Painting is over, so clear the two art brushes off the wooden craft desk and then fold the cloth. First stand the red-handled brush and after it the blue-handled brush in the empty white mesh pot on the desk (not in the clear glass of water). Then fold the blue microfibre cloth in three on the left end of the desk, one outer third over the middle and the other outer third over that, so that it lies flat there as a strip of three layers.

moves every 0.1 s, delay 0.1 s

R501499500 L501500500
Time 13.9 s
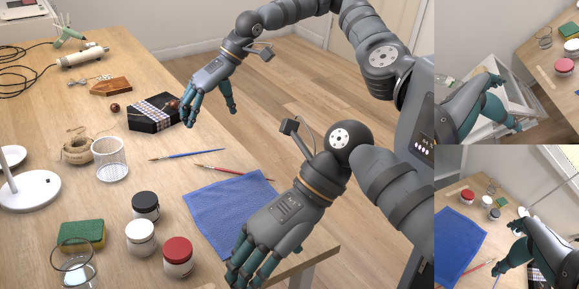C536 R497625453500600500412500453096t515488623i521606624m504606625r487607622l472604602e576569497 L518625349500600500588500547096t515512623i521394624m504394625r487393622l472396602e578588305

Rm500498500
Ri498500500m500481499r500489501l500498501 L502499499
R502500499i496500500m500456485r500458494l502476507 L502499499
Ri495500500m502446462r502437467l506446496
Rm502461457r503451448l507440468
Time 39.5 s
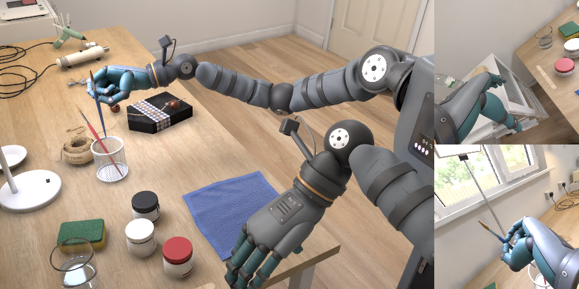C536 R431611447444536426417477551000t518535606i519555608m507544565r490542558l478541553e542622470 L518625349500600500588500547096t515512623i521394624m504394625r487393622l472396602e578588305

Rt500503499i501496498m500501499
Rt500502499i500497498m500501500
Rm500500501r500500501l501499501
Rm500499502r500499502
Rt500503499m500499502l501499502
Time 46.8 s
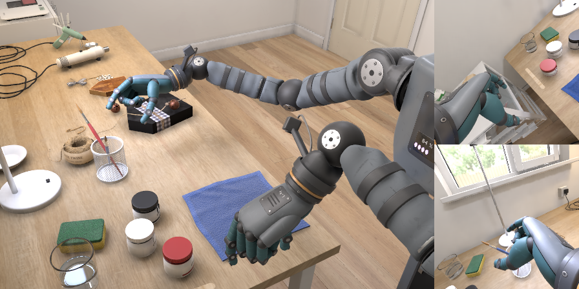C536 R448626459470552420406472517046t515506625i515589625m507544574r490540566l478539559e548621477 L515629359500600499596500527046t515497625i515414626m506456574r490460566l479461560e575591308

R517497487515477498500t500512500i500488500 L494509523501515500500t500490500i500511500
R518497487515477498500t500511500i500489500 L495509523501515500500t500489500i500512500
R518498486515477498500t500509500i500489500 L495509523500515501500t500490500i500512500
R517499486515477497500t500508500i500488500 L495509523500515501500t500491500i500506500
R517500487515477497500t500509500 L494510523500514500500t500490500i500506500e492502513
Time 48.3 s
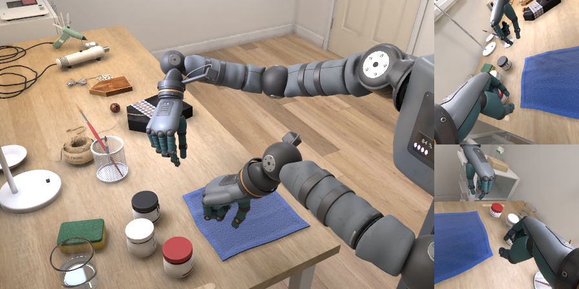C536 R480647437516598489475493403010t515530625i515564626m507544574r490540566l478539560e539614473 L505649393500600500584500446009t515471624i515436625m506456575r490460566l478461560e567601327

R518528487506480509500 L500527506500510501500
R514530491504482509500 L500529503501510501500
R509533495503485508500 L501529501501510500500
R505532498502488507500 L502527500500509500500
R502519500501493504500 L501516499
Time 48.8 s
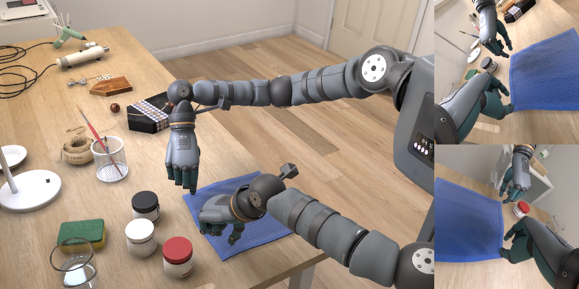C536 R486665434501600500508500400010t515530625i515564626m507544574r490540566l478539560e543621472 L504665395500600500573500431009t515471624i515436625m506456575r490460566l478461560e568610331

R502505500
L502499500
R502499500
hold
L502499500500501500500
hold
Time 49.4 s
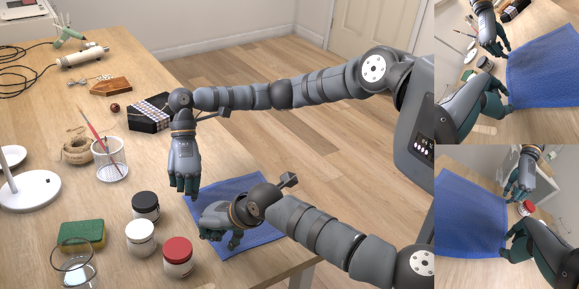C536 R486667434500600500510500401010t515530625i515564626m507544574r490540566l478539560e543621472 L504667395500600500572500431009t515471624i515436625m506456575r490460566l478461560e568611331

R501500500
hold
hold
hold
R501504499t500498500i500502500 L501506500t500502500i500498500e500500503
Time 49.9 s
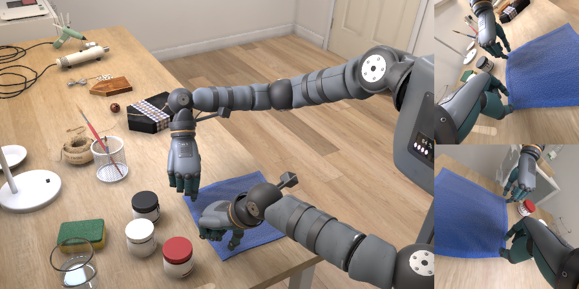C536 R485667434500600500510500400010t515530625i515564626m507544574r490540566l478539560e543621472 L504667395500600500571500430009t515471624i515436625m506456575r490460566l478461560e568611331

R501510500 L501511500500499500500
R501512500t500498500 L501512499i500498500
R502510499t500502500i500498500 L502511500t500499500i499500500
R502505498 L501507500t500494499i500505499m500500499r500500499l501500499
R502503497t500505499i500496499 L500504501t501490498i501508498m500500497r500500497l501500497
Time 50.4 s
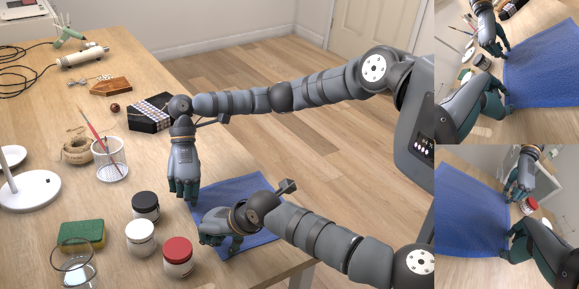C536 R485671434500600500510500400011t515528625i515564626m507544574r490540566l478539560e543622471 L504671396500600500572500431011t515472624i515436625m506456575r490460566l478461560e568612333

R502503496t501510498i502491498m500500498r500500498l501500498 L499504501t501488497i502511497
R502503496t501513496i502488496m500500497r500500497 L499504501m500500497r500500497l501500497
R502503496t501511497m500500497r500500497l501500497 L500503501m500500497r500500497
R503502497m500500497r500500497 L500503501t500496499m500500497r500500497l501500498
R503501497m500500497r500500497l501500497 L500502501i500504499m500500497r500500497l500500498
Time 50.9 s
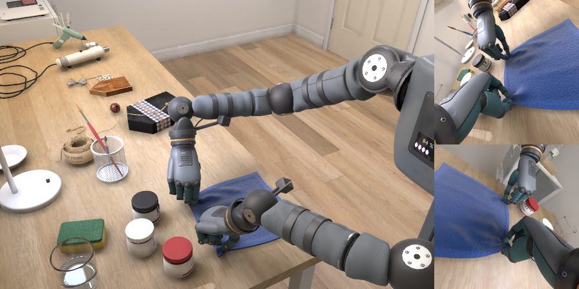C536 R485672432500600500510500400000t515538622i516555623m507544571r490540563l479539556e542623470 L502672397500600500572500431000t515462622i517444623m507456569r490460562l479461556e568612335

R502501497m500500497r500500497 L500502502m500500497r500500497l500500498
R502500496m500500497r500500497l500500498 L500501502t501495499m500500497l500500498
R502499496t501505499m500500497r500500497l500500498 L500500501i501504499m500500497r500499497l500499498
R502497498i501495499m500500497l500501498 L501498500m500500497
R502494499499499501500m500500497r500501498 L502495500500500501500t501494499l500499499
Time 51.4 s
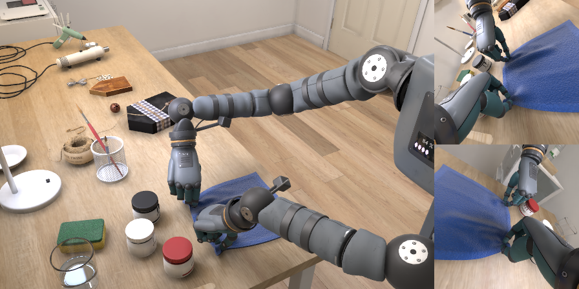C536 R486671430500600500510500401000t515538623i517555623m507544566r491540558l479539553e542623470 L501671398500600500572500431000t515462623i517445623m507456565r490459557l479460552e567612337

R504490501498500504500t501506499m500500497l500501499 L505490500499500504500i500505499m500499498r500499499l500499499
R506487503497500506500i501494498m500501498l500501499 L507487501497500507500
R505490503498500504500t501507498r499501499e506495510 L506490501t501494498i501506498r499499499l500499499
Ri501493498l500501499 Lt501493498i501507498r499499499
R501499499r499501499 Lr500498499
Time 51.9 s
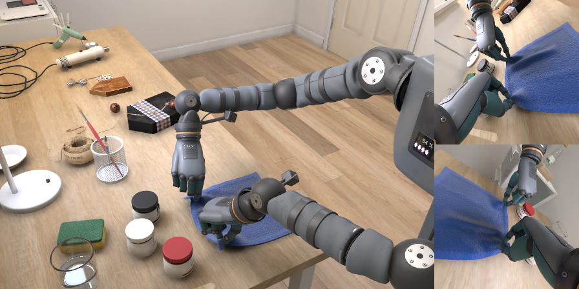C536 R487667431494600497510498401000t515538623i517555624m507545563r490541557l478541551e546622475 L503667398494600497572503431000t515462623i517445624m507455563r490458556l478458551e567610333

Rt501507498r500502499
Ri501492498 Lt501492498r500499500
Li501507497
Rt501509497i501492497 L503499500
Ri501492497 Lt501492497i501508497
Rt501510497 L502499499t501492497
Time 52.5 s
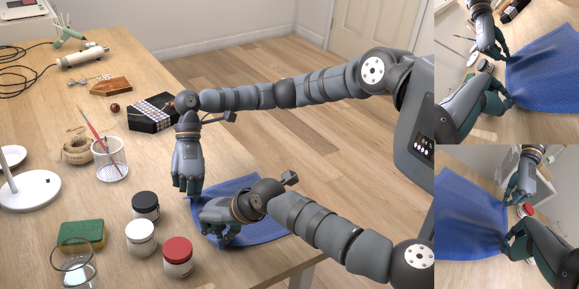C536 R487667431494600497510498401000t515537624i517554624m507545563r490543556l478542551e546622474 L503667398494600497572502431000t515461623i516445624m507455563r490457556l478458551e567610333

hold
hold
R508497503497500507500 L509497502496500507500
R514495506494500513500 L516495505493500513500e505508494
R517494508493500515500 L520494508493500515500e507514496
R517495508492500515500 L519496508493500515500e508517500
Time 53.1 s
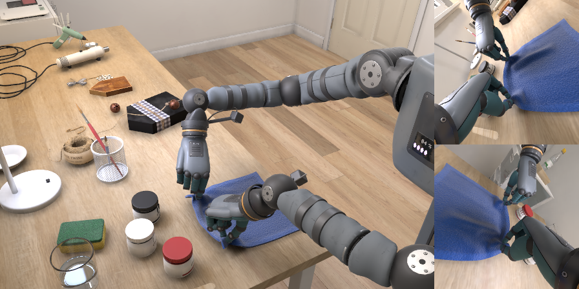C536 R490666433482598491511493401000t515538624i517554625m507545563r490543556l478542551e556622482 L507666399481598490571507430000t515461623i516445624m507455563r490457556l478458551e569613330

R518497507493499515500 L518498507493500515500e510521503
R517499508493500515500 L518499507493500515500e512525506
R517500508493500514500 L519500507493500515500e513526509
R518501508493500514500 L520500508493500515500e515526511
R520502509493500514500 L521502509493500514500e517526513
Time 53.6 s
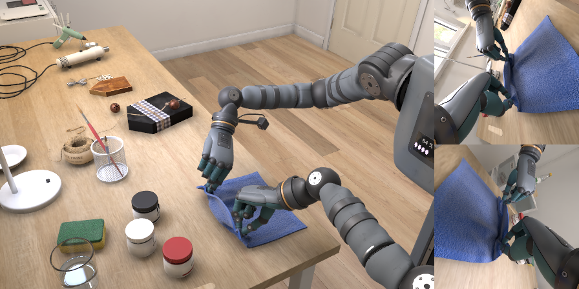C536 R498664437455587478515482403000t515538624i517555625m507545563r490543556l478542551e578630483 L516665403455587478568517429000t515461623i516445624m507455563r490457556l478458551e577627333

R521503510494500513500 L521503509493500513500e517524513
R513502506497500508500 L514501506496500509500e511515509
R504501501
hold
L500500499
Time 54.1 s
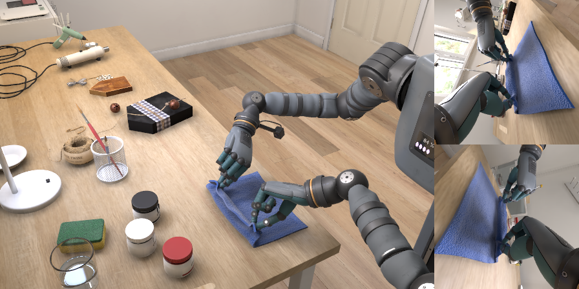C536 R503665440442577472517478404000t515538624i517555625m507545563r490543556l478542551e588634480 L522665406442577472565522427000t515461623i516445624m507455563r490457556l478458551e582634337

R502499500
hold
R503500501499500502500 L503500500499500502500
R506501502497500506500 L504502501497500506500e509510506
R509503503496500509500 L505504502496500508500e516516508
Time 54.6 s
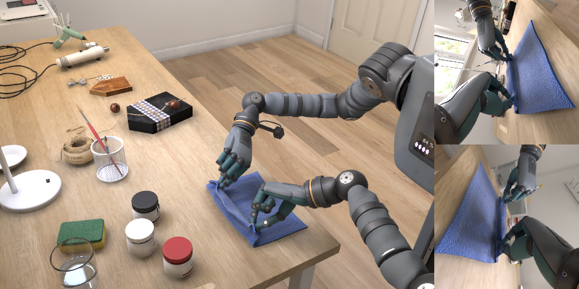C536 R504665440441575471518477404000t515538624i517555625m507545563r490543556l478542551e591635479 L522665407440575471564523427000t515461623i516445624m507455563r490457556l478458551e583636337

R508505502496500510500 L505505501495500509500e517516508
R505505502497500507500t501508497i501493497m500500501r500500501l500500501 L504505500496500508500t501494498i501507498m500500501r500500501l500500501e515513506
R502503502498500503500t501501499i500499499m499500503r500498503l501499503 L503503499t501500500i500501500m500500502r500501502l500500503e511509503
R501500502t500494500i499507500m500497507r500499505l501498507 L503501498t500507501i499494501m500500506r500501505l501502506e508506501
R502500503t500491501i499509501m500499509r500499505l500499505 L504500498t500509501i499491501m500501506r500502505l501502507e507505501
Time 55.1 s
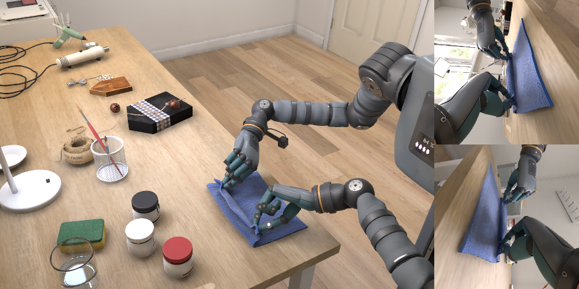C536 R506667442432566467521474406000t515538623i516556624m506545565r490542558l479541553e595638475 L524667407432565467562526426000t515462623i516444625m507455564r490458558l478458553e591642340

R502500503t500492501i499509501r500499503l500499503 L504500498t500508501i499492501e507505501
R502500503i499504501m499501504r500500502l500500502 L504500498m499500502r500500502l500501503e508505501
R502500503r500500502 L504500498i500499500m499500502r500500502e506504501
R501500502r500500502l500500502 L504500499m500500502r500500502
R504495503502500498500r500500502 L505496500501500497500m500500502r500500502
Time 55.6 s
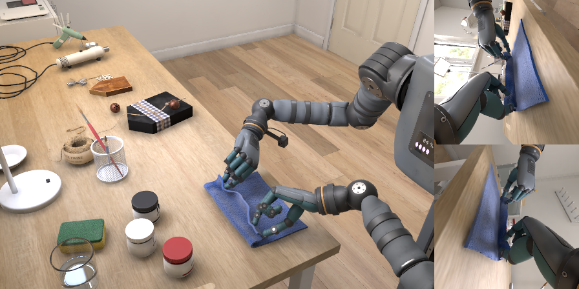C536 R507667444432566467521474406011t515529624i515565626m506544574r490541563l478540558e595637476 L525667406432566467561526425010t515471625i515436626m506456571r490459563l478461559e594644340

R509487504504500493500 L509488503504500493500m500500502r500500502
R513484505505500489500r500499501 L512484505506500489500m500500502
R514486505506500487500r500499501l501500500 L514486506506500487500r500501501
R514490505507500485500 L514489506506500486500m500500501
R513494506508500484500 L514493505507500485500e494497505
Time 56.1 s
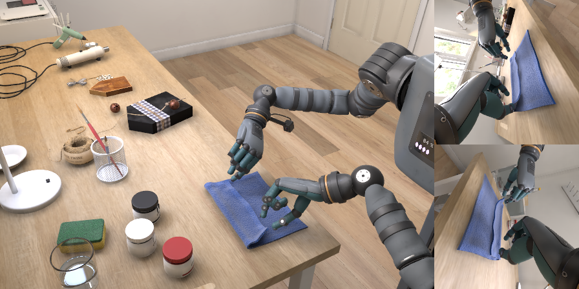C536 R512662447445579473517479404011t515529624i515565626m506544574r490540566l479539559e595629484 L531662409445579473566521428010t515471625i515435626m506456573r490460566l478461560e593644342

R513496506508500484500 L513496505508500484500e488492500
R514497505508500483500 L513497505509500483500e483487496
R514499505508500483500 L514498506509500482500e482486494
R514500505508500483500 L514499506508500483500e483486494
R513500505508500483500 L513500505508500483500e485485493
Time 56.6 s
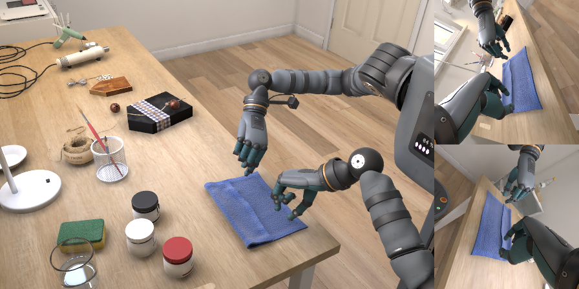C536 R521661451477597489511491401011t515529624i515565626m506544574r490540566l479539559e589619491 L540661413477597489571509430010t515471625i515435626m506456574r490460566l478461560e585638339

R512500504508500483500e483491505 L511501504508500483500e486484491
R511506504507500486500e486499501 L510506503507500485500e490488491
R510515504505501490500 L510515503505500490500e498496493
R508515502502500494500 L508516503503500495500
R504508501501500498500 L504508501
